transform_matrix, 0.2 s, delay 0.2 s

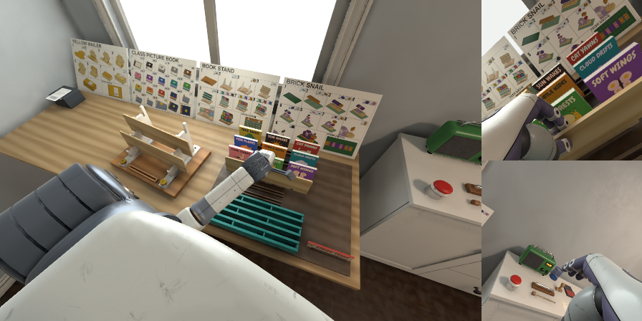R 502 -405 377, 53 0 -85, 85 0 53, 96, tips 15 -12 123, 21 106 124, 4 106 125, -13 107 122, -28 104 102. L 533 228 105, 12 3 -99, -95 -29 -12, 1, tips 15 -39 124, 24 -54 126, 5 -55 125, -10 -41 58, -22 -41 53. Base. Head 37 52. Camera 110 45 751, 49 36 -79, 60 -80 0
right matrix: -0.001 0.848 0.530 0.502 1.000 0.002 -0.002 -0.405 -0.003 0.530 -0.848 0.377; gripper: 0.096; thumb: 0.015 -0.012 0.123; index: 0.021 0.106 0.124; middle: 0.004 0.106 0.125; ring: -0.013 0.107 0.122; little: -0.028 0.104 0.102
left matrix: 0.289 -0.950 0.116 0.533 -0.957 -0.287 0.034 0.228 0.001 -0.121 -0.993 0.105; gripper: 0.001; thumb: 0.015 -0.039 0.124; index: 0.024 -0.054 0.126; middle: 0.005 -0.055 0.125; ring: -0.010 -0.041 0.058; little: -0.022 -0.041 0.053
base: 0.000 0.000 0.000
head: 0.638 0.914

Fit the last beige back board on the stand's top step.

right matrix: -0.001 0.848 0.529 0.501 1.000 0.004 -0.003 -0.405 -0.005 0.529 -0.848 0.377
left matrix: 0.288 -0.950 0.116 0.540 -0.958 -0.286 0.034 0.243 0.001 -0.121 -0.993 0.188; gripper: 0.000; thumb: 0.018 -0.062 0.115; index: 0.020 -0.041 0.121; middle: 0.005 -0.045 0.120; ring: -0.011 -0.044 0.055; little: -0.022 -0.042 0.051
